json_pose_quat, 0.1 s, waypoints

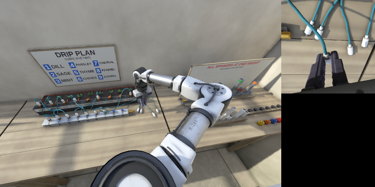R 679 -101 95, -21 -7 -97, 30 -95 1, 12. Base. Head -9 46. Camera 249 -12 659, 68 -11 -72, -15 -99 0
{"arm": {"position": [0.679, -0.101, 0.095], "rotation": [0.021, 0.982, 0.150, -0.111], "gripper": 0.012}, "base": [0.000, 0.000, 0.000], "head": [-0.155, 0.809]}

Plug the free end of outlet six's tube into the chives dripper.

{"arm": {"position": [0.682, -0.072, 0.123], "rotation": [-0.007, 0.992, 0.109, 0.056], "gripper": 0.000}, "base": [0.000, 0.000, 0.001], "head": [-0.152, 0.809]}
